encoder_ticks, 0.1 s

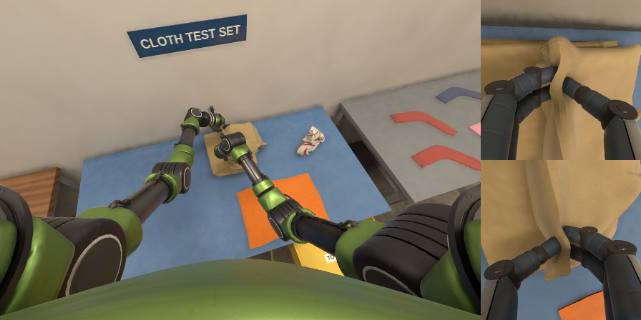R joints -31 16 80 19 -72 100, 567 53 921, 36 -18 -91, 15 -96 25, 0, tips 0 -7 142, 12 9 145, -12 11 146. L joints -1 33 47 59 -61 73, 742 102 921, 37 -19 -91, 15 -95 26, 0, tips 0 8 142, 12 -9 145, -12 -10 145. Torso joints 758. Base. Head 0 62. Camera 100 1 1744, 47 0 -88, 0 -100 0
1697,2226,2958,2269,1233,3190,0,0,-7,142,12,9,145,-12,11,146,2037,2425,2578,2719,1351,2883,0,0,8,142,12,-9,145,-12,-10,145,758,0,0,2048,2048,2753

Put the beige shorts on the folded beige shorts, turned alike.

1666,2240,2912,2239,1270,3218,0,0,14,129,12,-11,135,-12,-11,135,2063,2433,2529,2760,1338,2816,0,0,-14,130,12,10,136,-12,10,135,758,0,0,2048,2047,2753
